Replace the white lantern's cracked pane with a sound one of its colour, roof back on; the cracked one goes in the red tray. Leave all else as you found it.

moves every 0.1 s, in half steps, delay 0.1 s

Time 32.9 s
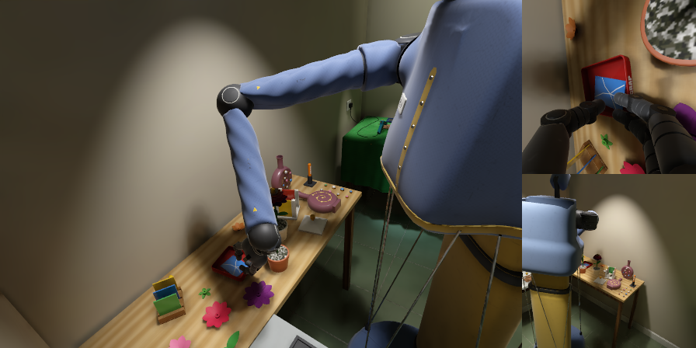C529 R461699443452576543557565450012t500482676i515517678m485517678e478553472

R477450485495502497500t500501500m500498500e495442507
R456448475489506494500t500504498i500498499m500497499e495440535
R432448466480510489500t500499501i500500501m500499501
R415452459471514484500t500503499i500497499m500498499
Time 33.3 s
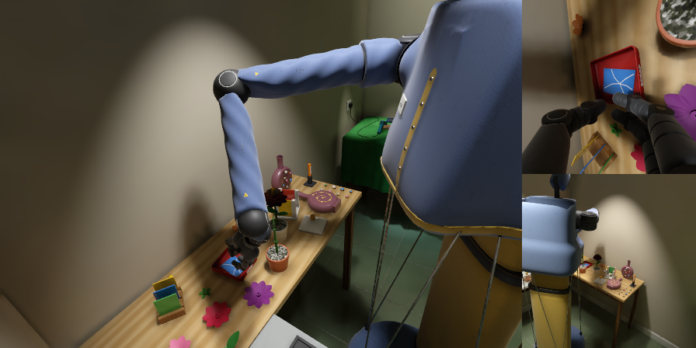C529 R454688439455580540558560444007t500485675i515515677m485514677e477542474

R404456454469518481500t500507498i500494498m500495498
R401462453469518481500t500499501i500500501m500501501e506482564
R401466451469518481500i500502501
R401470451469518481500m500503502
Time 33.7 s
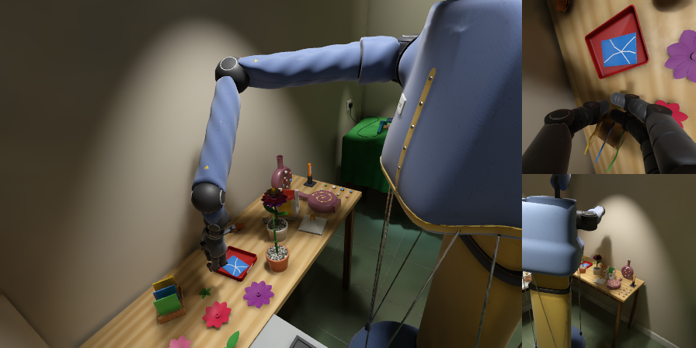C529 R433680429472593525556537426003t500487675i515512677m485513677e477535489

R401476451470520478500
R399482453470520478500e498534486
R401490453472520478500e498542460
R406496454477518479500e499544431
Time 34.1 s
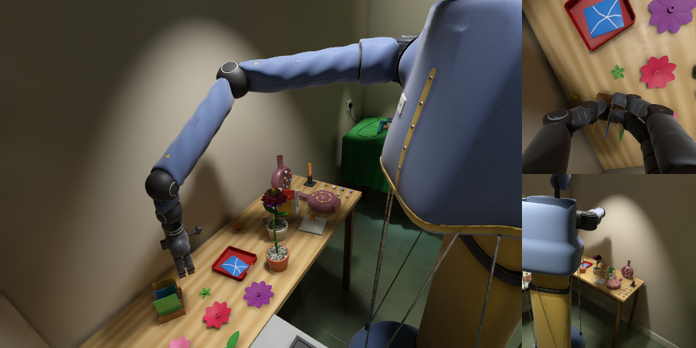C529 R412676418491599507547510412008t500484677i515515678m485515678e477538490

R420508458481514485500e499552417
R436518466489508492500e502558411
R464526479495504497500
R489528492
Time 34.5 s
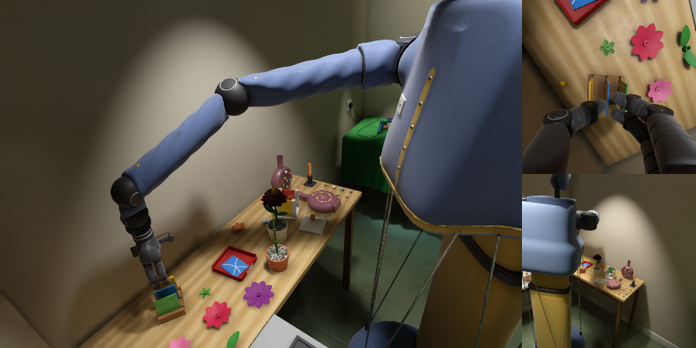C529 R395679410503600495539494408008t500484677i515515678m485515678e477548474

R502518498
hold
R502498500
R502500500500500500500
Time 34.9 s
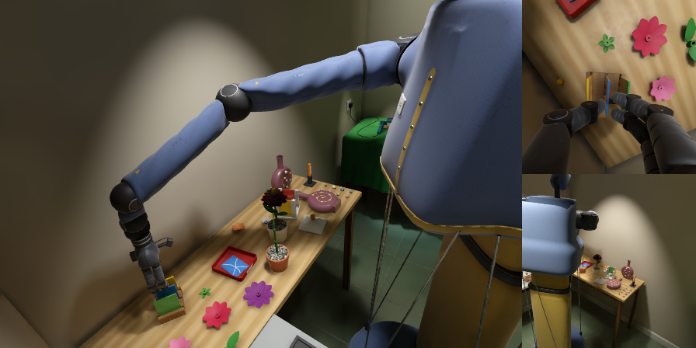C529 R394682409502600495539494408008t500484677i515515678m485515678e477552470

hold
hold
hold
R504496499
R504504499
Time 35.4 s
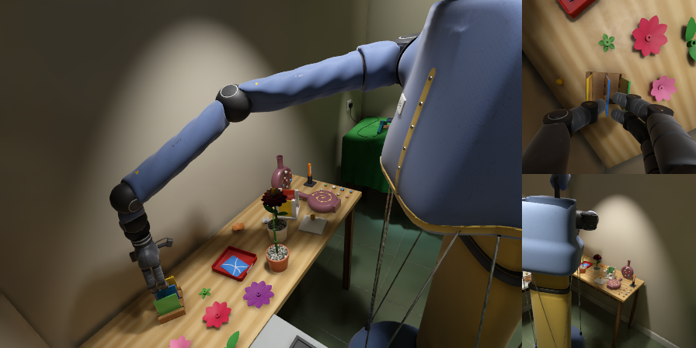C529 R394682409503600495539494408008t500484677i515515678m485515678e477553470

R506522499
R508536499
R506536499
R502524500
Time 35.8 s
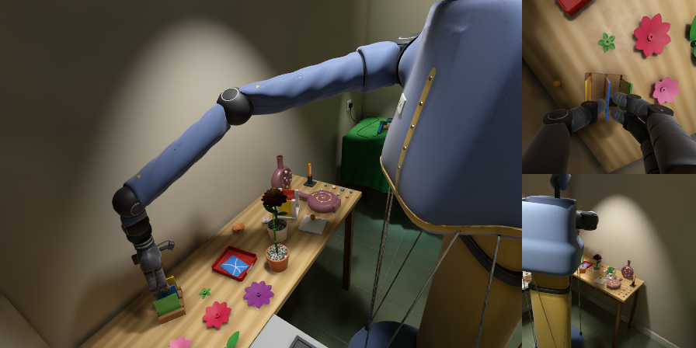C529 R395687409503600495539494408008t500484677i515515678m485515678e478556468

R504510499
hold
hold
Rt500505500i500495500m500494500
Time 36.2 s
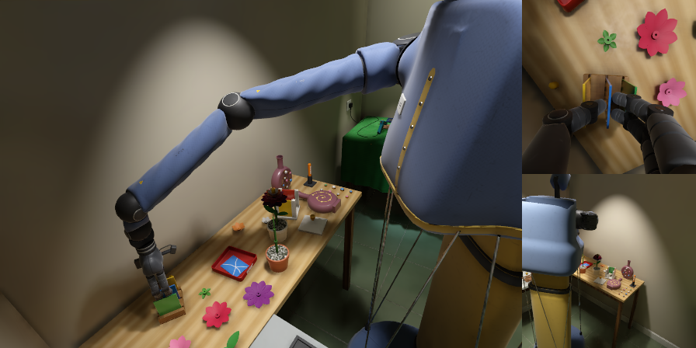C529 R395690410503600495539494408008t500484677i515515678m485515678e478558468

hold
Rt500505500m500494500
Rt500501500i500495500m500499500
Rt500510495i500493497m500492496
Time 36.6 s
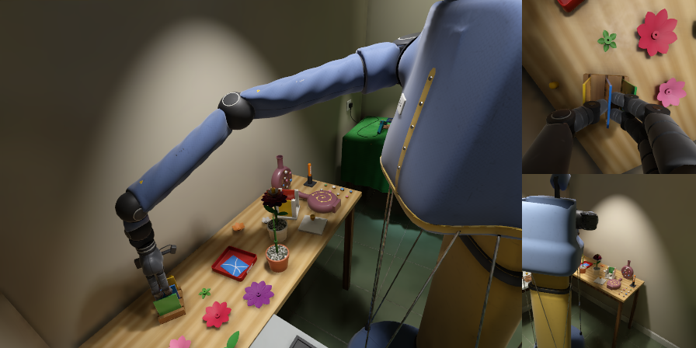C529 R395690410503600495539494408001t500487677i515511679m485511679e478558468

Rt500521489i500485493m500484492
Rt500530483i500479489m500477488
Rt500528484
hold
Ri500479489
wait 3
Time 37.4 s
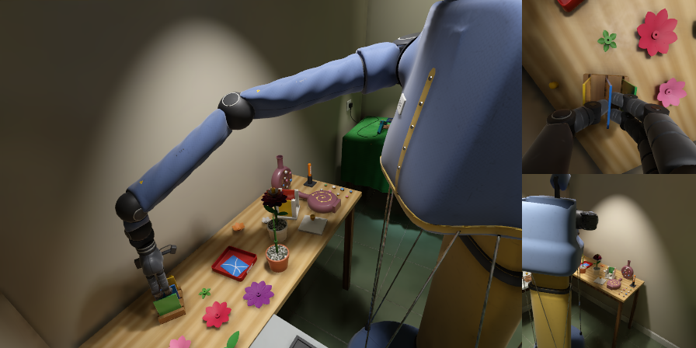C529 R395690410503600495539494408000t500489676i515509678m485509678e478558468

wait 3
R504476499
R504454499
R502428500
R504410497
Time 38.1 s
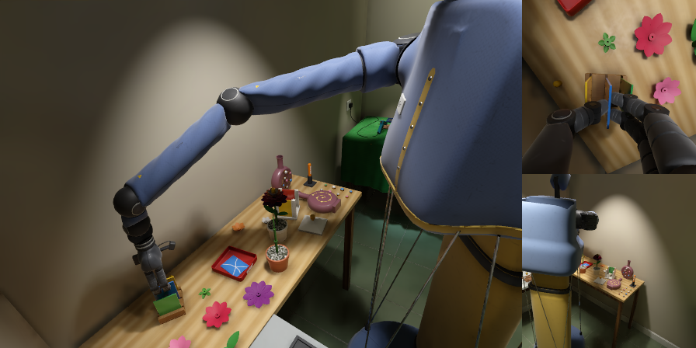C529 R395684410502600495539494408000t500489676i515509678m485509678e478555470

R504402497
R502408498e499446504
R500426498e498458500
R502448498e499478492
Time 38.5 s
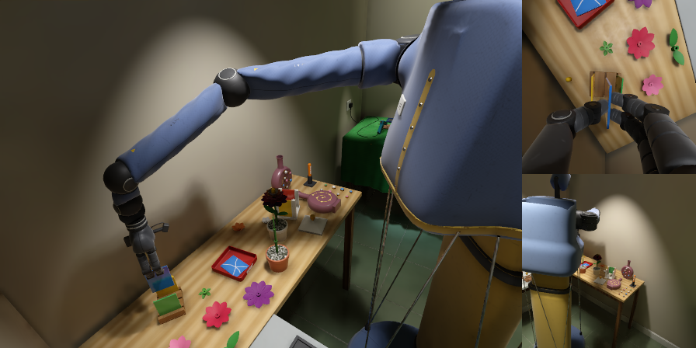C529 R395665410502600495539494408000t500489676i515509678m485509678e477542476

R502472498e500494488
Re499502484
hold
hold
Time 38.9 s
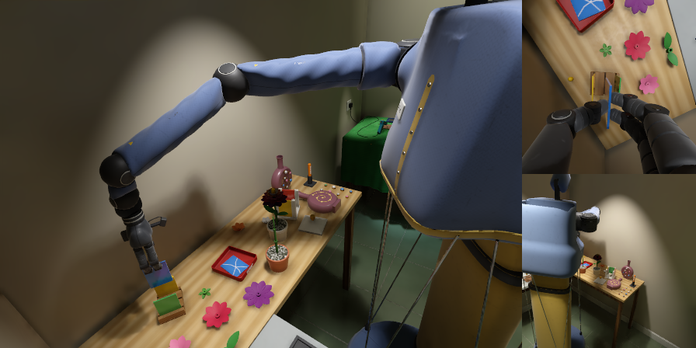C529 R395660410503600495539494408000t500489676i515509678m485509678e477538477

R511480504500502500500
R521460515
R540444536500506500500
R561438553500512500500
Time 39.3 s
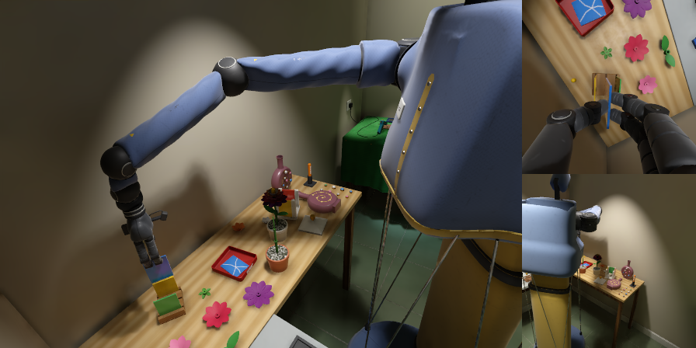C529 R398655412502600495538494408000t500489676i515509678m485509678e477534481

R571436568502522500500
R578438573502530498500e523460610
R580442572504536497500e526470603
R580444572504540497500e531460594
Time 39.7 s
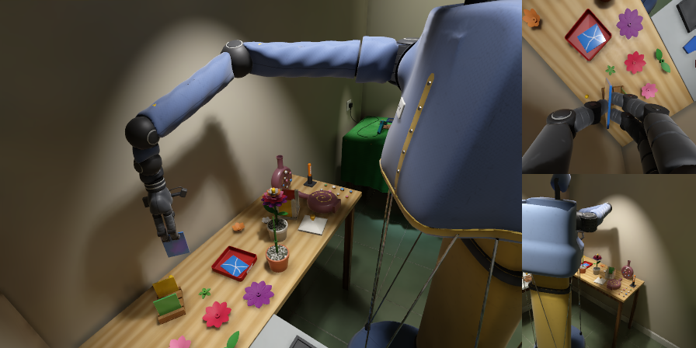C529 R414641428500600496520496402000t500489676i515509677m485509678e481524507

R582448572504542497500e539444591
R583450576504544497500e542448588
R585452576504544497500e548442584
R585456578504544497500e549452581
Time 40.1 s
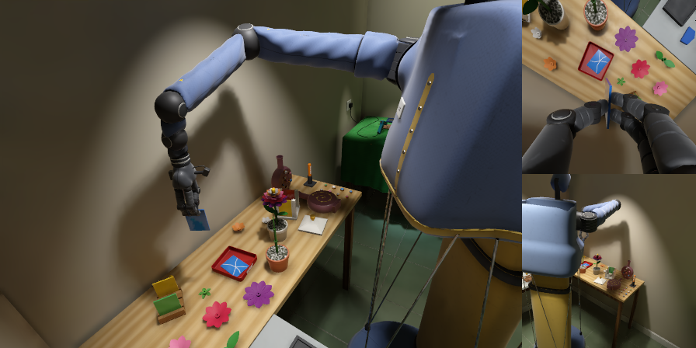C529 R431631444498600498488498401000t500489676i515509677m485509678e490513529

R585458578502544498500e555472591
R585460580502544500500e557486590
R585464580504544499500e558490586
R587464579504544499500e564490587
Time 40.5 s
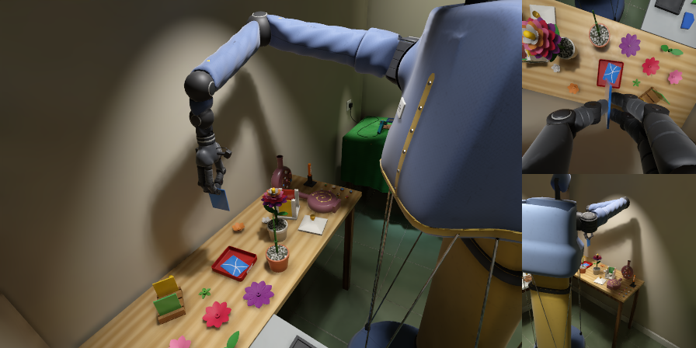C529 R450622462497600500456498410000t500489676i515509677m485509678e503505549

R587468579502544500500e570494586
R587472579502544500500e574496585
R590478581502544500500e578500583
R590482581502544500500e581504578
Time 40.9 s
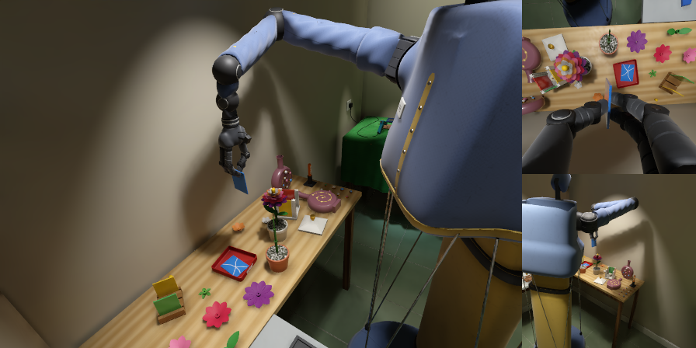C529 R469616480495600502429498429000t500489676i515509677m485509678e519502568

R590486581502544500500e587512579
R590492583502544502500e593518578
R588498583502544502500e597522576
R590506581502544502500e600524571
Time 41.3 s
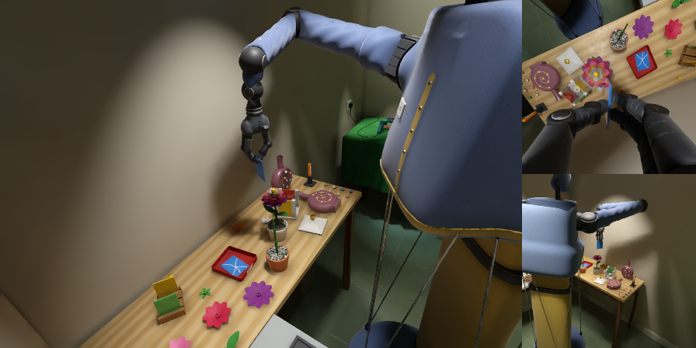C529 R488614499494600504410496456000t500489676i515509677m485509678e539504585

R585516578502542502500e600506559
R580526572502540502500e599492549
R573536563500538502500e592510544
R568548558500538502500e587556549
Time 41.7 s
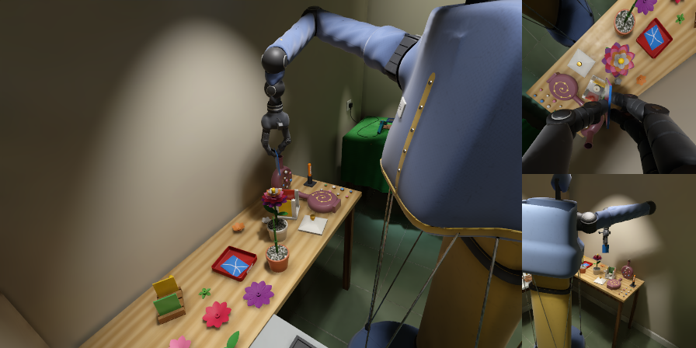C529 R506619516493600506401493486000t500489676i515509677m485509678e561505598

R561566555501538504500
R557584554501538504500
R547596541503532504500
R535604527502526502500e527560516
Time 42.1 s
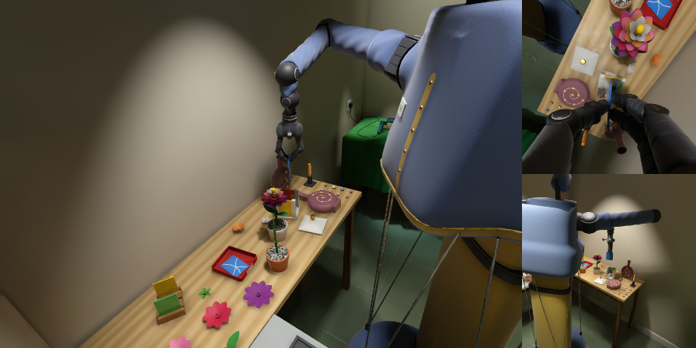C529 R519636529492599508402491515000t500489676i515509677m485509678e578519608

R520598513500516502500e511542508
R511584504500508502500e505538505
R506560501e507540505
R504536499e513542506
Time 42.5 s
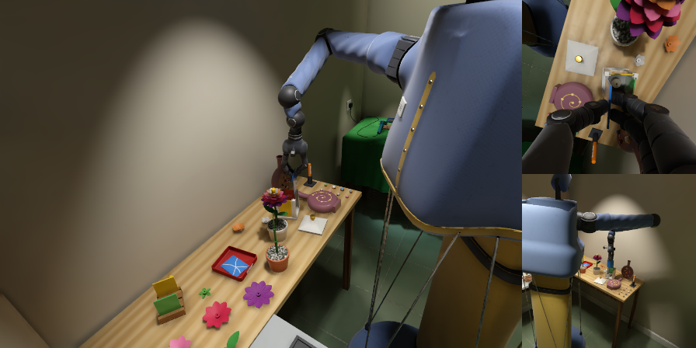C529 R523657532492599509404490525000t500489676i515509677m485509678e578528609

R502514498500500502500e515526506
hold
hold
hold
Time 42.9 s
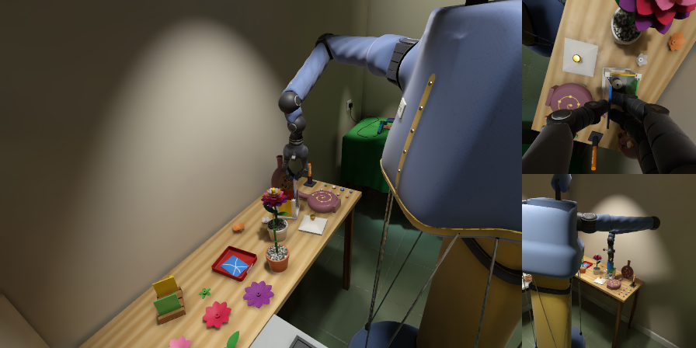C529 R523661532492599509404489526000t500489676i515509677m485509678e578534609

hold
hold
hold
R500496498
hold
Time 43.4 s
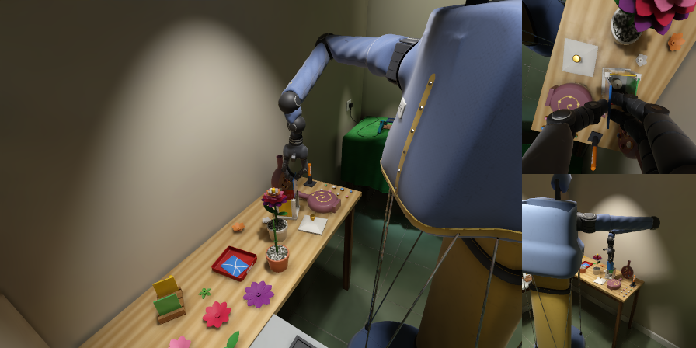C529 R522661532492599509404489525000t500489676i515509677m485509678e578533609

hold
hold
R502504500
R502508502
R502510500
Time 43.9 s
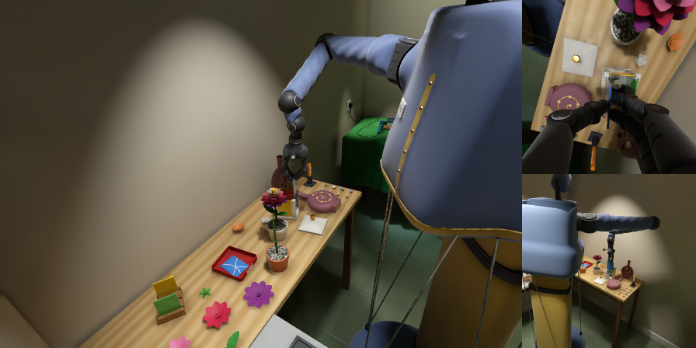C529 R522661532492599509404489525000t500489676i515509677m485509678e578534609

R502510498e513518506
R499506496
R501504494
R501504496496498501500
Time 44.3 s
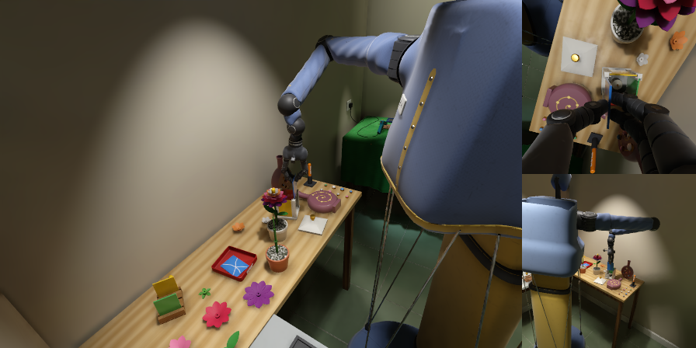C529 R522664532492599509404490526000t500489676i515509677m485509678e578536609

R502504502494498503500t500527485i500478488
R505510505492500503500
R505516505490500504500
R503526506e546530509
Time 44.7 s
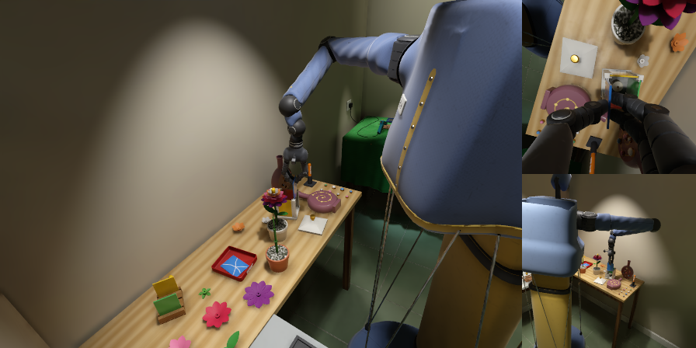C529 R522666533491599506404490525000t500489676i515509677m485509678e583537611

R502538502496500501500
R502548500
R502554498
R504556497
